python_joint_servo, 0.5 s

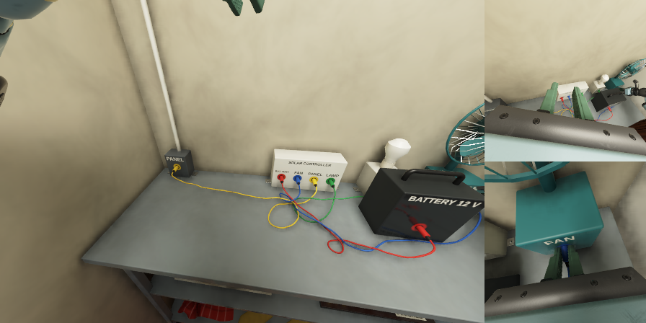R joints 114 61 -85 41 105 -51 -26, 666 -659 914, 64 1 -77, 0 -100 -2, 13. L joints 148 22 -59 89 74 -87 43, 548 47 1365, 78 -38 -49, -43 -90 0, 28. Torso joints 372. Base. Camera 213 11 1294, 83 10 -54, 12 -99 0
right.servo_j([1.981, 1.064, -1.477, 0.718, 1.835, -0.897, -0.454])
right.gripper.move(0.013)
left.servo_j([2.577, 0.390, -1.035, 1.550, 1.286, -1.527, 0.746])
left.gripper.move(0.028)
torso.move(0.372)
base.move(0.000, 0.000, 0.000)

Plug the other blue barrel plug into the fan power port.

right.servo_j([1.967, 1.065, -1.464, 0.723, 1.847, -0.864, -0.460])
right.gripper.move(0.034)
left.servo_j([2.575, 0.386, -1.037, 1.543, 1.284, -1.524, 0.743])
